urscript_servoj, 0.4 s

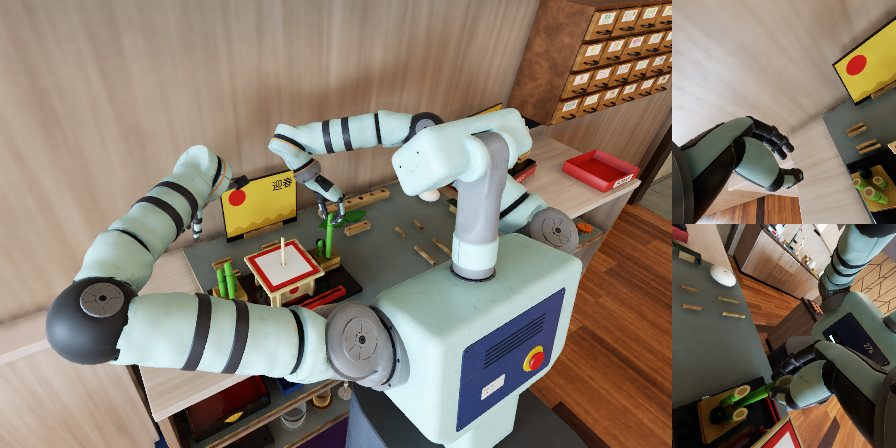R joints 134 16 -113 57 -85 144 -32, 467 17 992, 0 -2 -100, -85 -52 2, 6, tips 13 30 104, 20 48 105, 5 49 105. L joints 145 98 -115 121 -125 90 -136, 498 331 1054, 0 0 -100, -94 -34 0, 22, tips 13 -22 105, 20 -57 105, 5 -57 105. Torso joints 163. Base. Camera -179 444 1584, 65 -45 -62, -53 -84 5
servoj([2.3308, 0.2732, -1.9637, 0.9967, -1.4872, 2.5083, -0.5641]) # right
rq_move(237) # right
set_thumb([0.013, 0.030, 0.104]) # right
set_index([0.020, 0.048, 0.105]) # right
set_middle([0.005, 0.049, 0.105]) # right
servoj([2.5350, 1.7102, -2.0004, 2.1190, -2.1788, 1.5676, -2.3745]) # left
rq_move(185) # left
set_thumb([0.013, -0.022, 0.105]) # left
set_index([0.020, -0.057, 0.105]) # left
set_middle([0.005, -0.057, 0.105]) # left
set_torso([0.163])
set_base([0.000, 0.000, 0.0000])

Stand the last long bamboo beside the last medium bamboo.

servoj([2.3149, 0.2710, -1.9571, 0.9991, -1.4851, 2.4883, -0.5445]) # right
rq_move(255) # right
set_thumb([0.014, 0.042, 0.100]) # right
set_index([0.018, 0.041, 0.102]) # right
set_middle([0.005, 0.043, 0.103]) # right
servoj([2.5344, 1.7094, -2.0005, 2.1180, -2.1785, 1.5668, -2.3744]) # left
rq_move(186) # left
